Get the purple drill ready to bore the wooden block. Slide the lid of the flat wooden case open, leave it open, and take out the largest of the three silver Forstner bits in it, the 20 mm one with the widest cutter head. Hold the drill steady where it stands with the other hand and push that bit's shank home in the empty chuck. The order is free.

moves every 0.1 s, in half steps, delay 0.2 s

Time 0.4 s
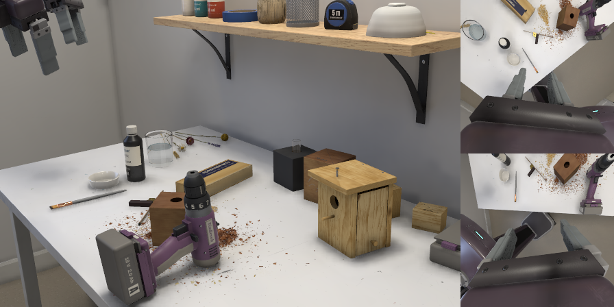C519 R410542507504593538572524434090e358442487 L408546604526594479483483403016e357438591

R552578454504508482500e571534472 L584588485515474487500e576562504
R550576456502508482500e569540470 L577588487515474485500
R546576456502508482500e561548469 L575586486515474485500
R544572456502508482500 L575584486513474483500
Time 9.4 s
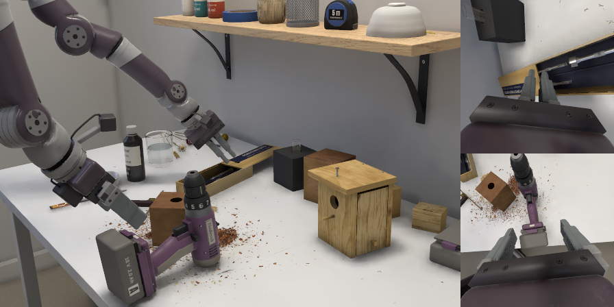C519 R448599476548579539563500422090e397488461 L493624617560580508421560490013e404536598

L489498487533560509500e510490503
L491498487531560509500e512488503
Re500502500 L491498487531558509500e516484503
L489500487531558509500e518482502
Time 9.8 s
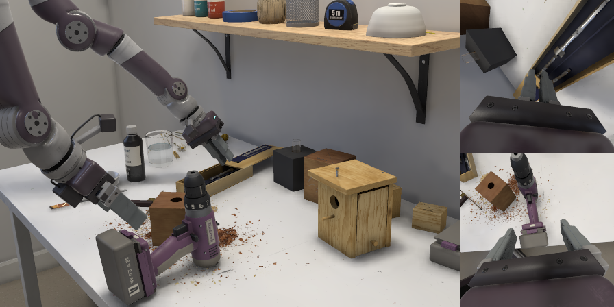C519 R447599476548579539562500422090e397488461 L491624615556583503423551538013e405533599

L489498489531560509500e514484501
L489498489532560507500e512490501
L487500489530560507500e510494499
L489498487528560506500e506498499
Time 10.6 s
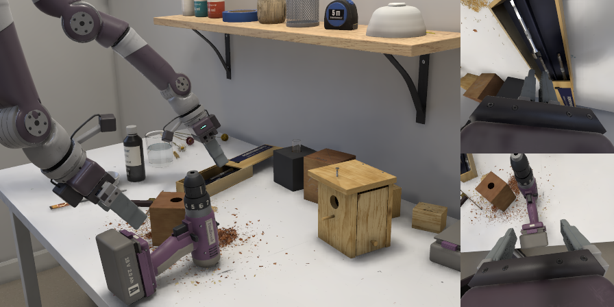C519 R448599476548579539562500422090e397488461 L487625610546589496484513598013e409529598

L491498489528560504500
L489498489526560506500e508500495
L489498489524562506500e512496497
L489500489524562506500e510498497
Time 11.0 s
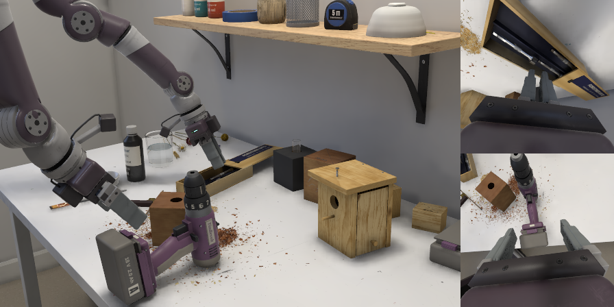C519 R448599476548579539562500422090e397488461 L486625607540592495529493595013e410529597

L489500489522562506500
L489498489522562506500
L489498489522562506500
L489498489522564506500
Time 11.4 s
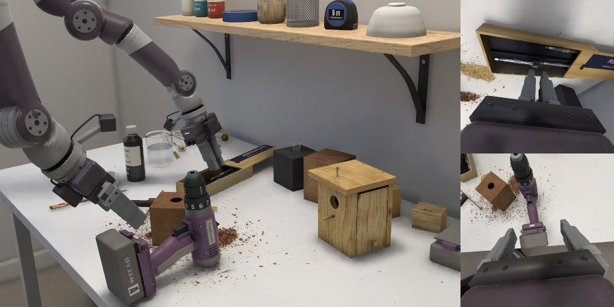C519 R448599476548579539562500422090e397488461 L484625605533594494568481570013e411528596

L489498491522564506500
L489500489520562506500
L487500489517564508500e511496493
L487498489517564508500e513496493
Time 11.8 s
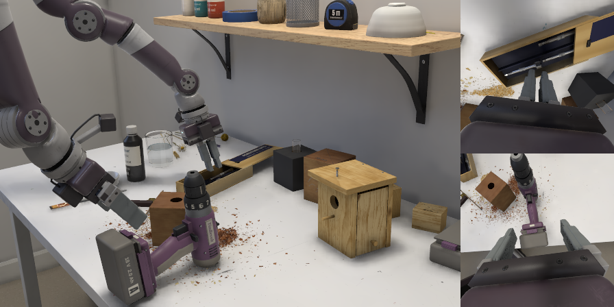C519 R448599476548579539562500422090e397488461 L482625603526596495593476528013e412529595

L489498491515564507500e511498491
L491498491515564507500e507504491
L489498491515564507500e505506488
L489498489515564507500
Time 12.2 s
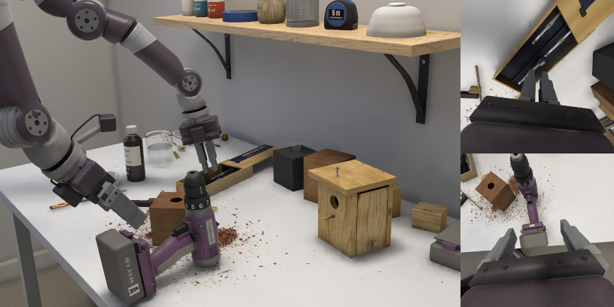C519 R448599476548579539562500422090e397488462 L480626601519598497596481480013e414528593

L489498491515560507500
L493498493510538505500
L496498498504514502500
hold
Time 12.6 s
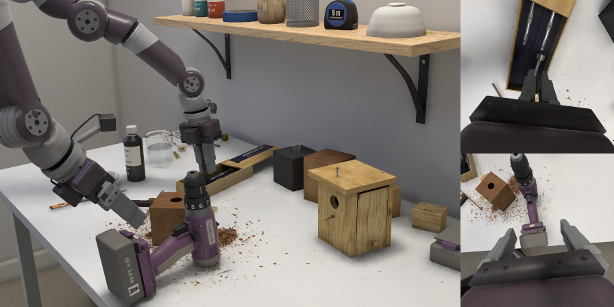C519 R448599476548579539562500422090e397488462 L478626599513599501579491439013e415528591

hold
hold
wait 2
L500514500500502500500
L502530500
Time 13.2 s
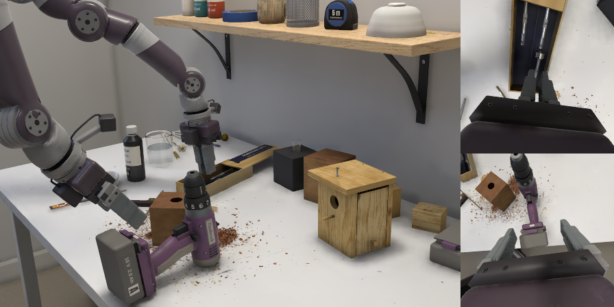C519 R448599476548579539562500422090e397488462 L478626599512599502577491437013e415528591

Re504502500 L502536500e510534501
L502530500
L500518498
hold
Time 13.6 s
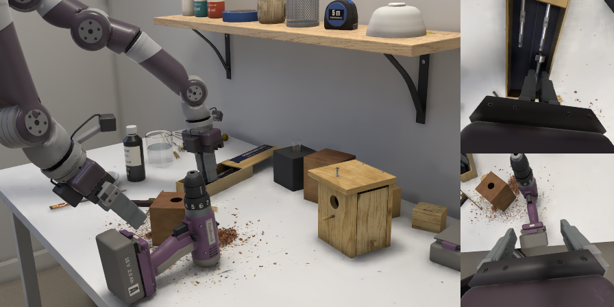C519 R448599476548579539563500422090e397488461 L479632599512599501577492436013e416534591

hold
hold
hold
hold
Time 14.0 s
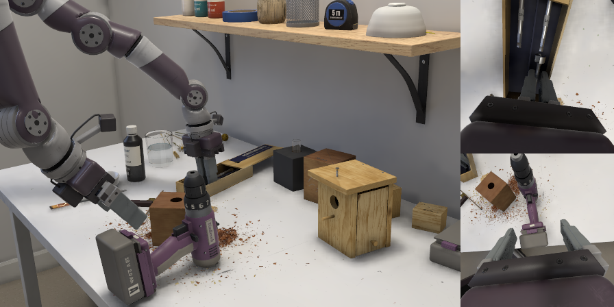C519 R447599476548579539562500422090e397488461 L479634599512599501577492436013e416535591

L498500502
L498504502
L498508500
L498510500
L498510500
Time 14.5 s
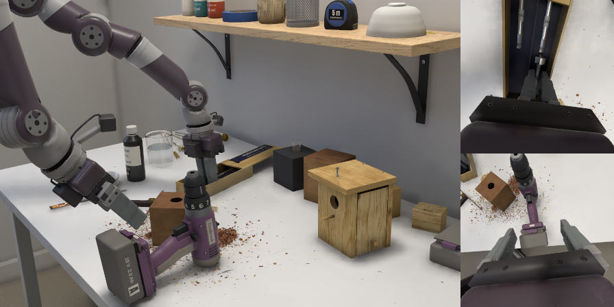C519 R448599476548579539562500422090e397488461 L479635599512599501577492436013e416537591

L498508500
L498508500498502498500
L500508502
L498508502
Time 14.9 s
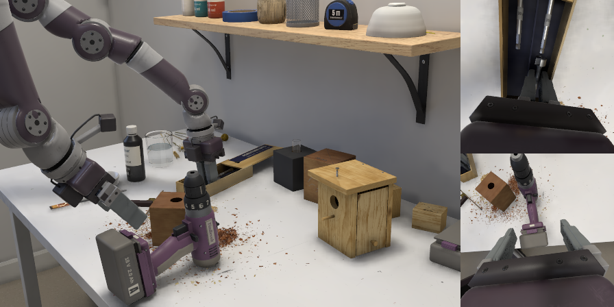C519 R448599476548579539562500422090e397488461 L480637599512599501576491436013e416540591

L496496500
L496496500
L498498500
hold
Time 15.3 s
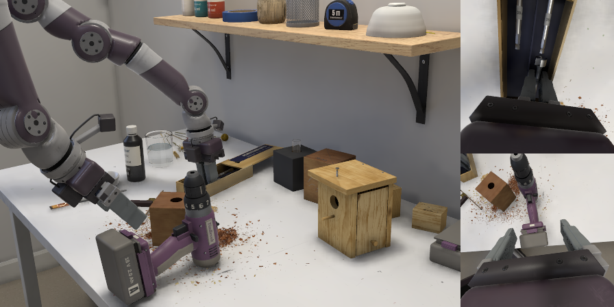C519 R448599476548579539562500422090e397488461 L479637599513599500576490436013e416540591

hold
hold
L498498500500500500487
hold
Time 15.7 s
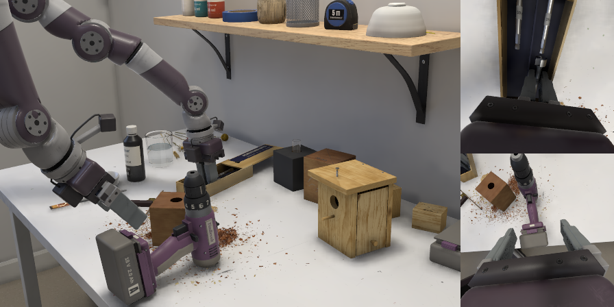C519 R447599476548579539562500422090e397488461 L479637599513599500576490436013e416540591

L498498502
hold
hold
hold
hold
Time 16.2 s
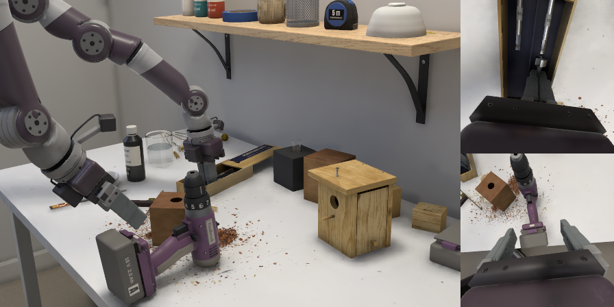C519 R448599476548579539562500422090e397488461 L480637599513599500576491436007e416540591

hold
hold
hold
hold
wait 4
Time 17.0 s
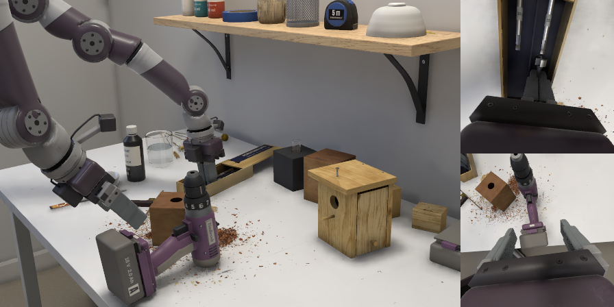C519 R448599476548579539562500422090e397488461 L480637599513599500576491436007e416540591

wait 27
R479498508 L498468500
R464500517500502500500 L496438498
R480514520 L484408497
R506532523 L472400496502502500500
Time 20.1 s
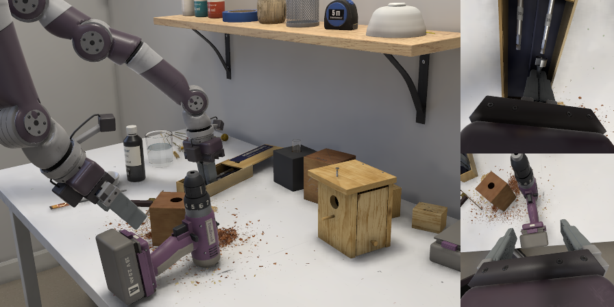C519 R445599477548579539562500422090e397487462 L480634599513599501576490436007e416533591

R522542522 L485408491507514489500
R526544522 L505428484514526477500
R528544522 L524448480521538468500
R528542520 L534458473524544460500
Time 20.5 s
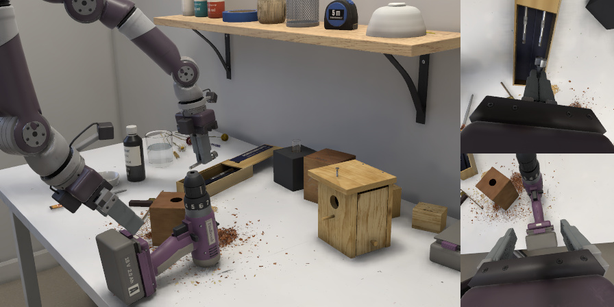C519 R447606482548579539562501421090e401495465 L477615598520598503571488431007e412512589

R523536518 L535464461520548458500
R517528513 L533462447516550457500
R509514507 L528462436514550457500
R502504502498500498460 L524462426512552457500
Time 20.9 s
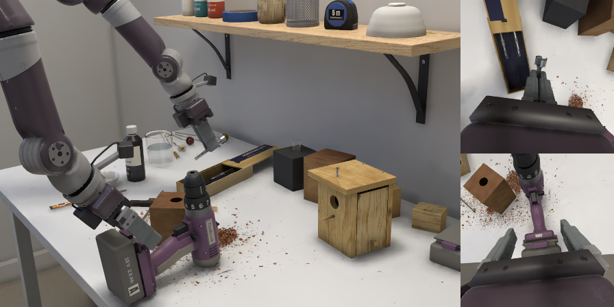C519 R452614486548579539562501422090e404504469 L484607591548587507541485410007e406507584

R498498500498500498460 L515462415510552457500
R498498500500500500460 L508462408506554458500
R498498502500500500460 L497462399503556460500
R498498502500500500490 L485462390499556460500
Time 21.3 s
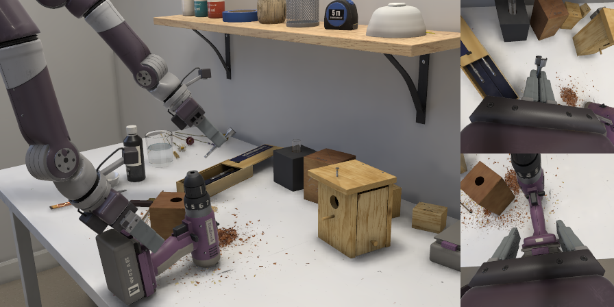C519 R453616486549579538562500422061e404504469 L489599575572569491501487401007e399509581

R498498502500500500490 L473462389497556462500
R498498502500500500490 L463462388495558461500
L450462385491560463500
Re500504500 L438462384487560465500e511510489
